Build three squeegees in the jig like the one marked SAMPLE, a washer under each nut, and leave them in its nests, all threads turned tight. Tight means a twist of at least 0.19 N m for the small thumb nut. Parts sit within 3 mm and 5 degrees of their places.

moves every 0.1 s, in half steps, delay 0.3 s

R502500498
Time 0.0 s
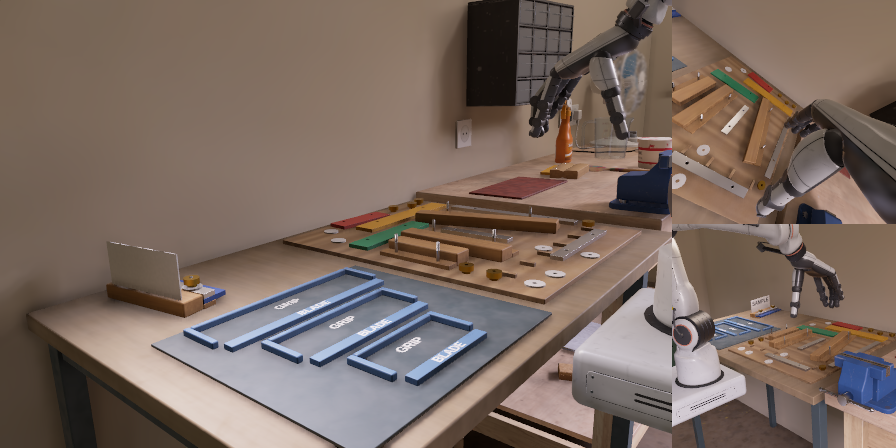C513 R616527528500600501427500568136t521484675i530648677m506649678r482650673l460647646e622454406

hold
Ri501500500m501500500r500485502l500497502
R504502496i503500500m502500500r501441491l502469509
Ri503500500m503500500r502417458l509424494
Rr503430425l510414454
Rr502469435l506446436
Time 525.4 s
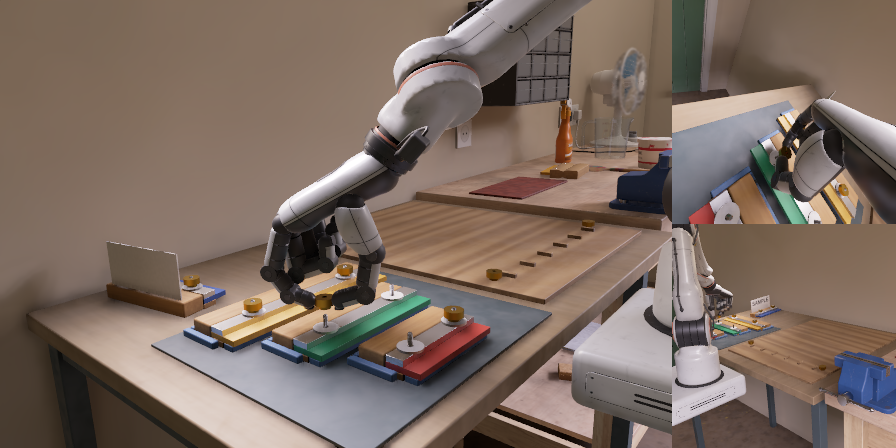C513 R492567410500600500403500522008t524545654i525585656m509563589r486561579l468559572e618452423

hold
hold
R506502498
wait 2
Rt502507498
hold
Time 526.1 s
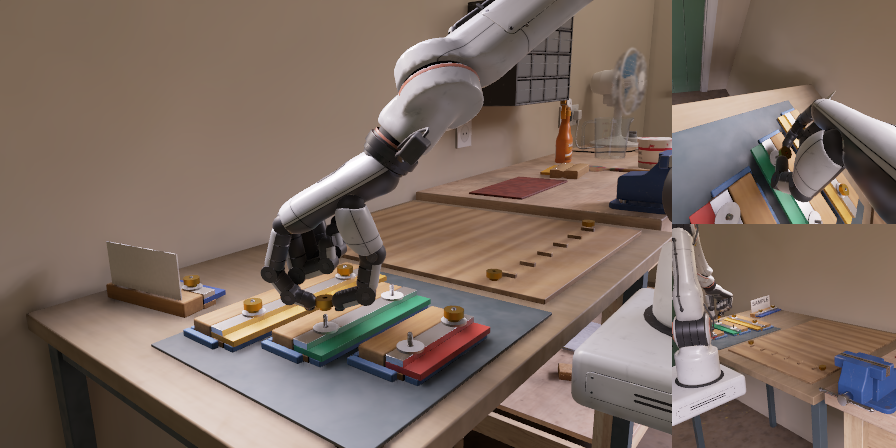C513 R493567410500600500403500522008t524545654i525585656m509563589r486561579l468559572e619452423

hold
Rt501506498i501494497
Rt501504499i501496498
Rt501503499i501497498m500500501r500500501l501500501
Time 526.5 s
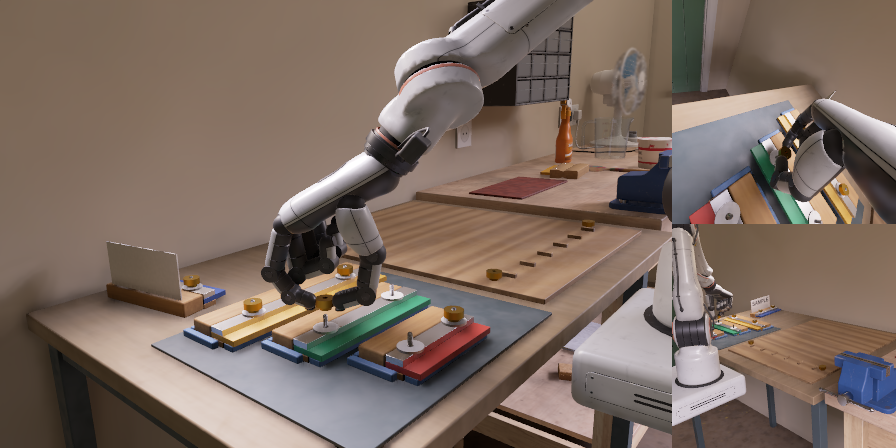C513 R493567410500600500403500522008t525545655i525585656m509563589r486561579l468559572e619452423

Rm500500502l501500502
R504504498r500499502l501499502
Ri500496499m500500502
R504506498
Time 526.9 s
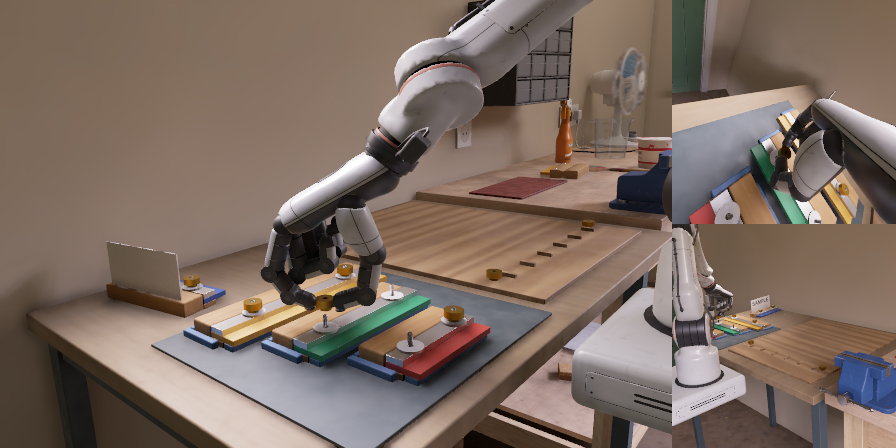C513 R493567410500600500403500522009t525545655i526586656m509563590r486561580l469559573e619452423

R504506498
R504508498
R504508496
R504510496
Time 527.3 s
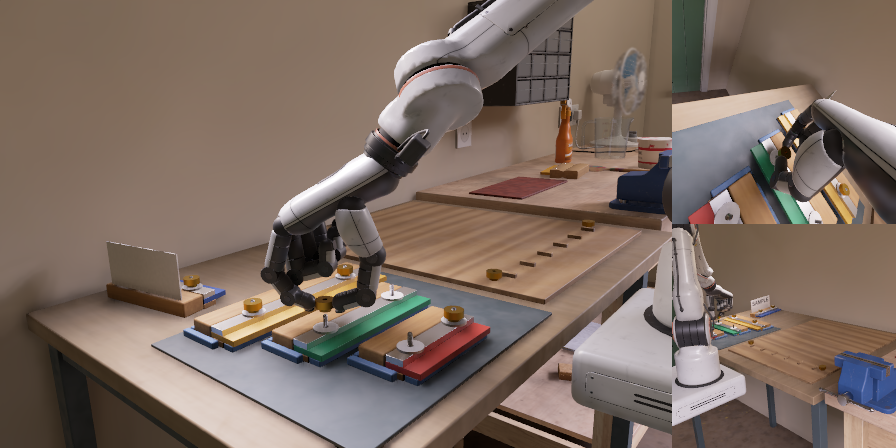C513 R493568410500600500403500522009t525545655i525586657m509563592r486560582l469558574e618452423

R504510496
R506512498
R506512498
R504512496
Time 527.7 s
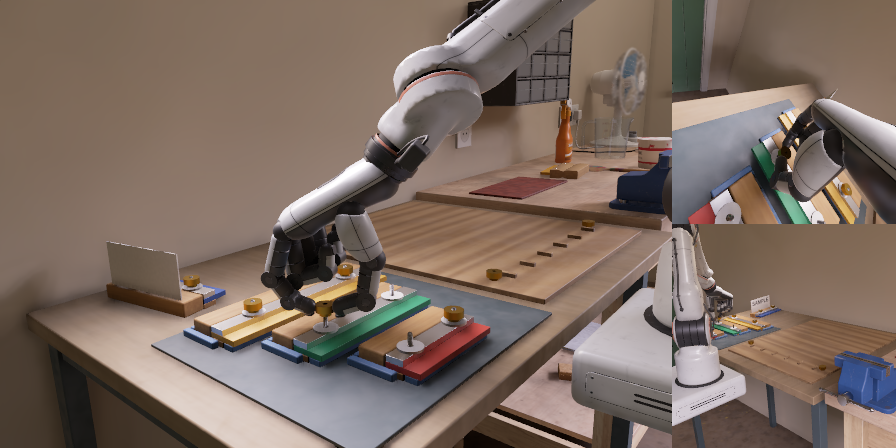C513 R493569410500600500403500522009t525545655i525586657m509563592r486560582l469558574e617452423

R504512496
R504510498
hold
hold
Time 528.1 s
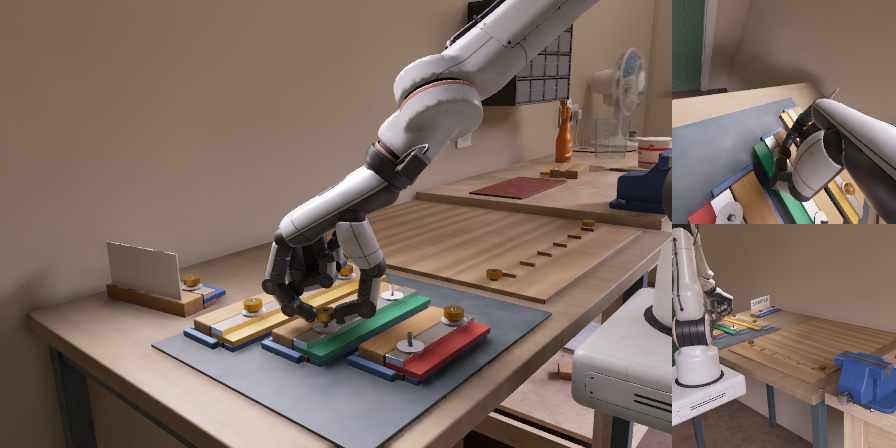C513 R493571410500600500403500522009t525545655i525586657m509563592r486560582l469558574e616452422

R504504498502500500500t499503499
R504504500502500498500t500501500i500499500
Rt500499500i500501500
R504504500t500499500
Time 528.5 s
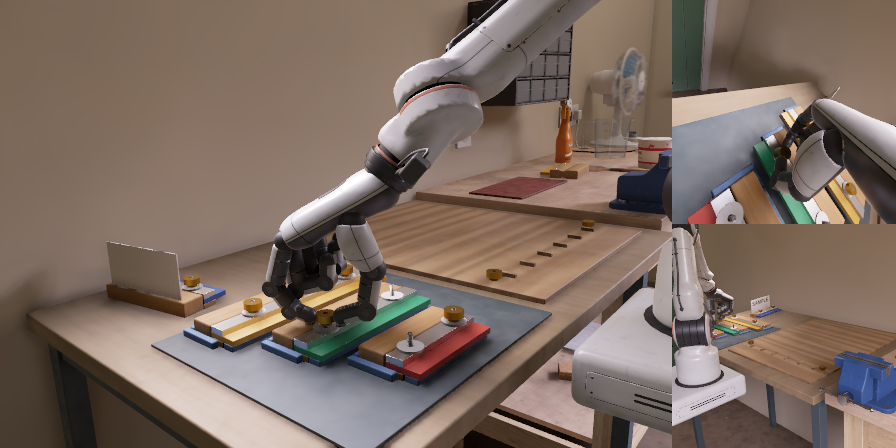C513 R493572411500600500403500522009t526545655i525586657m509563592r486560582l469558574e616453422

Rt500498500i500502500
Rt500498500i500503500
Rt500498500
Rt498505500i500496500m500498513r500497512l501497511
Rt498507500
